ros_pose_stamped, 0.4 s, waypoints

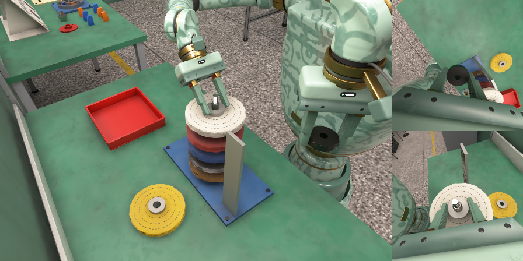R 415 -16 253, -9 73 -67, 99 13 1, 45. L 343 234 346, -1 0 -100, 85 -52 -1, 45. Base. Camera 642 450 675, -25 -67 -70, -92 38 -4
right_pose: {position: {x: 0.4155, y: -0.0164, z: 0.2526}, orientation: {x: -0.601, y: -0.690, z: -0.268, w: 0.301}}
right_gripper: {position: 0.0451}
left_pose: {position: {x: 0.3429, y: 0.2344, z: 0.3460}, orientation: {x: -0.872, y: -0.489, z: 0.005, w: 0.003}}
left_gripper: {position: 0.0452}
base: {forward: 0.0000, left: 0.0000, turn_left: 0.000}

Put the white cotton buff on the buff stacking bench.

right_pose: {position: {x: 0.4202, y: -0.0186, z: 0.3359}, orientation: {x: -0.599, y: -0.692, z: -0.268, w: 0.301}}
right_gripper: {position: 0.0350}
left_pose: {position: {x: 0.3423, y: 0.2336, z: 0.3471}, orientation: {x: -0.872, y: -0.489, z: 0.004, w: 0.003}}
left_gripper: {position: 0.0351}
base: {forward: -0.0001, left: -0.0003, turn_left: 0.000}
